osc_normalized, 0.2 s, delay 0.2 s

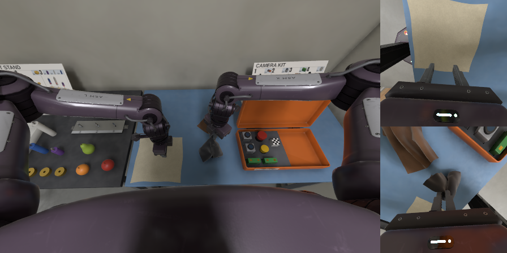R 417 -127 158, 0 0 -100, -82 -58 0, 9. L 372 103 123, 1 1 -100, 100 -5 0, 47. Base. Head -3 58. Camera 125 -4 725, 52 -3 -85, -5 -100 0

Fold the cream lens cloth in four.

[0.041, 0.019, -0.005, -0.001, 0.003, -0.163, 0.92, 0.000, 0.000, 0.000, 0.000, 0.000, 0.000, 0.15, 0.000, 0.000, 0.000, 0.000, 0.000]
